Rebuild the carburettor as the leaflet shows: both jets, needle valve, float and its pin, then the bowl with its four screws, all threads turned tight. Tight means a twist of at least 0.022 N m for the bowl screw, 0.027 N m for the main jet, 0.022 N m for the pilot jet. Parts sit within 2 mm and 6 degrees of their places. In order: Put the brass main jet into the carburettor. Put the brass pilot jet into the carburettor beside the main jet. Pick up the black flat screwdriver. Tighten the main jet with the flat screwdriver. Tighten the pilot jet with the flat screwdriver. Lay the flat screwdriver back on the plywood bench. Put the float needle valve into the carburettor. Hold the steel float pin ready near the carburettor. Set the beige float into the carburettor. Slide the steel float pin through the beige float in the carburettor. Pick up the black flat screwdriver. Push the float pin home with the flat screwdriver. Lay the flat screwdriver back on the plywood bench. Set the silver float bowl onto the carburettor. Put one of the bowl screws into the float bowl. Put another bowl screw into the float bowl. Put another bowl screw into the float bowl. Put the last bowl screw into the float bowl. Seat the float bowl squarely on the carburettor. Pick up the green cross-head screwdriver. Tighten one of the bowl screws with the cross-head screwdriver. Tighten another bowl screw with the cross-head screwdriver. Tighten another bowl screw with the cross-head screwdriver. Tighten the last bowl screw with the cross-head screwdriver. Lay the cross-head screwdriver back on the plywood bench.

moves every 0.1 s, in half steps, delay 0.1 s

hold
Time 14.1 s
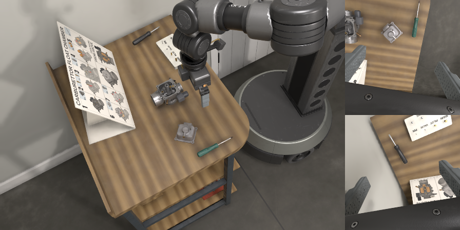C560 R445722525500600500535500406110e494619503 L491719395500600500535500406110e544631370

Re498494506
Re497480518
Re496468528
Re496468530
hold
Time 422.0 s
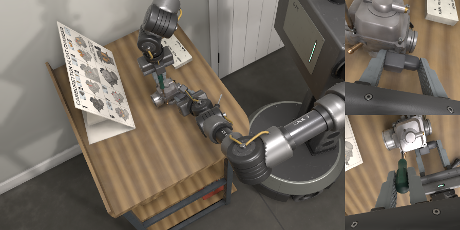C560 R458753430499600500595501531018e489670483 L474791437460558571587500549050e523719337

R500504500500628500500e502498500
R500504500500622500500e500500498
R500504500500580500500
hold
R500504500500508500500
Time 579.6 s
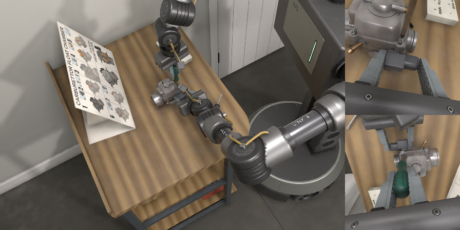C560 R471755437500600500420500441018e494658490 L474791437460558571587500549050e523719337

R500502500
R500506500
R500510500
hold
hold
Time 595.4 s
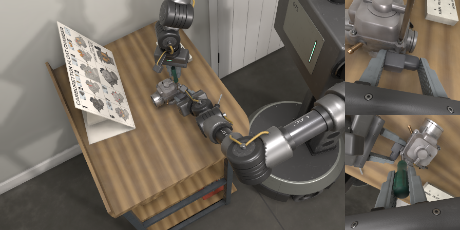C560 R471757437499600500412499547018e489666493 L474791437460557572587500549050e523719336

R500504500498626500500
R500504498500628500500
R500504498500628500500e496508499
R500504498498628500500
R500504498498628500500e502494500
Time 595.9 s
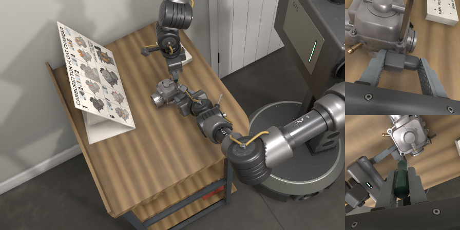C560 R471757437499600501488499599018e487670493 L474791437460558572587500549050e523719336

R500504498498626500500
R500504498498630500500e502496498
R500504498498630500500e498504502
R500504498498630500500e500500500
R498504498498626500500e498504502
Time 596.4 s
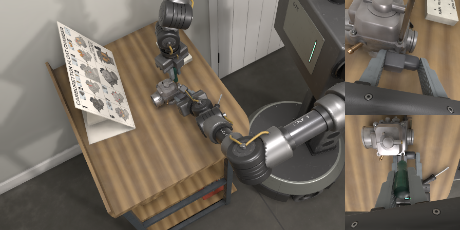C560 R471757437499600501588500548018e487669493 L474791437460557572587500549050e523719336

R498504498498628500500e497506504
R498504498498628500500e499502504
R498504498498628502500
R498504500498618502500e499500504
R498504500498580502500
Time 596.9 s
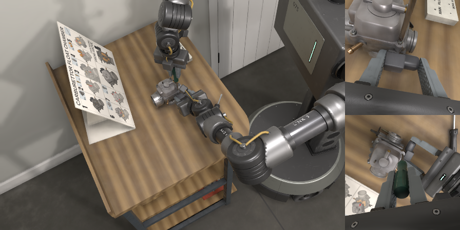C560 R470757437500600501590501456018e487670493 L474791437460558572587500549050e523719336

R498504500498536500500
Re502496502
R498502498
R500496498
R500492498
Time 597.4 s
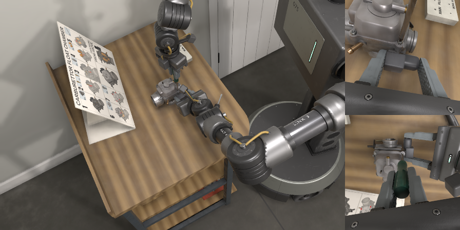C560 R470757437500600501569500427018e488669493 L474791437460558571587500549050e523719336

R500490500498500502500
R500492500498492502500
R502494500500452500500
R502498500500408500500
R502500500500382500500
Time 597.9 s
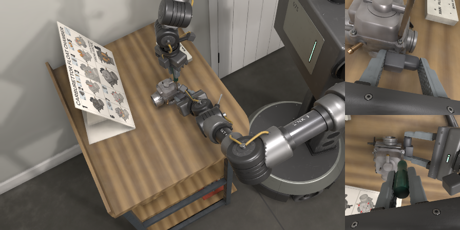C560 R470755437500600500576500435018e488667494 L474791437460558571587500549050e523719336

R502500500500374500500
R502498500502374500500
R502498500500374500500
R500498500500376500500e516474491
R502500500500374500500
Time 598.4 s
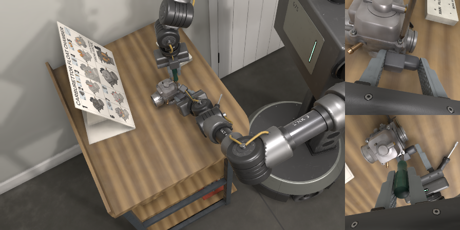C560 R471755437500600500590500543018e491662492 L474791437460558571587500549050e523719337

R502498500500374502500
R502500502500374502500
R500498502500374500500e507490497
R500500502500372500500e500500500
R500500500500374500500
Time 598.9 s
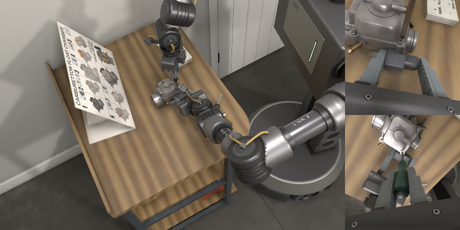C560 R471755437500600500506500600018e494658490 L474791437460558571587500549050e523719337

R502500500500374500500e498502502
R502498502500374500500
R500500502500374500500e497504504
R498500502500374500500
R498500500500374500500e498504502
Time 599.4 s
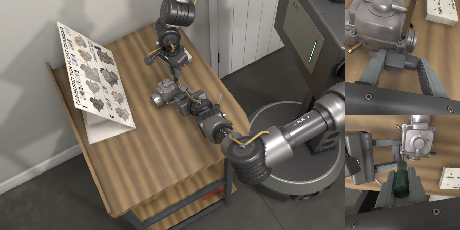C560 R471755437500600500416500553018e494658490 L474791437460558571587500549050e523719336

R498498500500372500500
R500498500500374500500e498502502
R500498502500374500500e498502502
R500500500500380500500e495506503
R500500500500420500500
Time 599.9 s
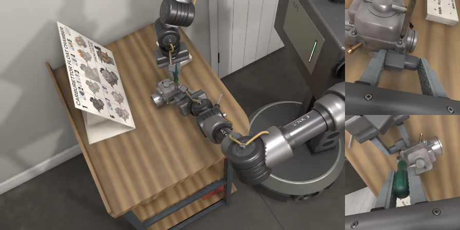C560 R471755437500600500413500451018e494658491 L474791437460558571587500549050e523719337

R500500500
R500500500e498504502
R500502500500500500500e493512505
hold
R500502500
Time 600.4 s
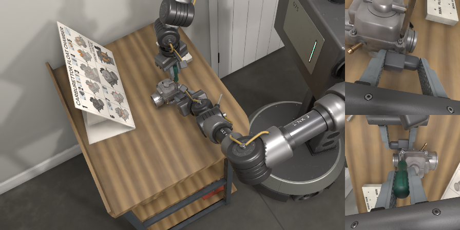C560 R470756437500600500427500431018e493660491 L474791437460558571587500549050e523719336

R500506500
R502508500
R502506500
R500502500
hold
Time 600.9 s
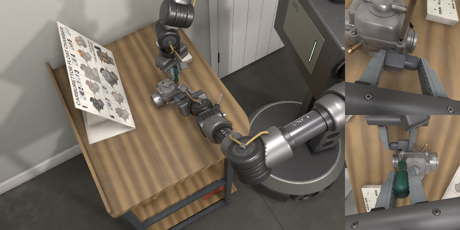C560 R471757437500600500427500432018e493660491 L474791437460558571587500549050e523719336

hold
R500502500500546500500
R500504500500594500500
R500504500500624500500
R500504500500628500500
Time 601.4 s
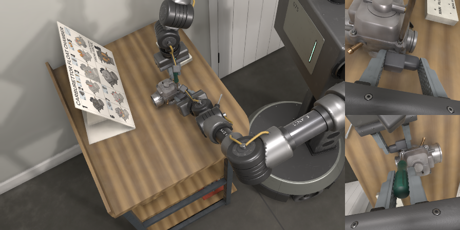C560 R471757437500600500407500464018e491662491 L474791437460558572587500549050e523719336

R502504500500628500500
R502504500500628500500
R502504500500628500500e488522508
R500502500500630500500
R500504500500628500500e496506501
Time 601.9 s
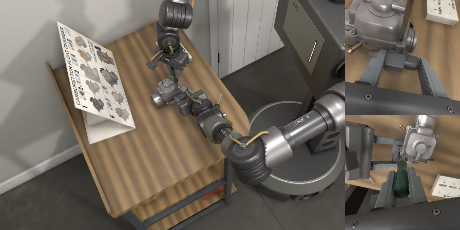C560 R471757437500600500431500573018e487669494 L474791437460558571587500549050e523719336

R502502498500628500500
R502502498500628500500e500498500
R500502498500628500500e500502500
R500502498498626500500e502498502
R500502498498626500500e500502500
